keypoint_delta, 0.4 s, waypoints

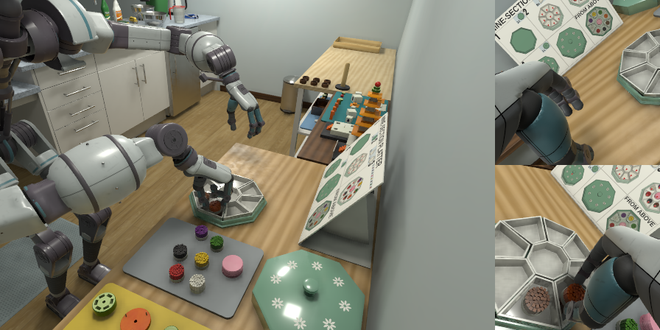R -66 591 698, 1 100 1, 99 -1 12, 17, tips 22 31 153, 23 82 155, 9 55 83. L 6 511 1013, 0 100 1, -84 -1 55, 59, tips 21 -18 153, 33 -98 154, 9 -98 154. Base. Camera 647, 3 55 84, 100 -5 0

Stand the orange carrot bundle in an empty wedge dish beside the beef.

R499502500505500501496500500t500501500i500499500m500500500 L500500500496500502503500497t500500500i500500500m500500500 B500500500
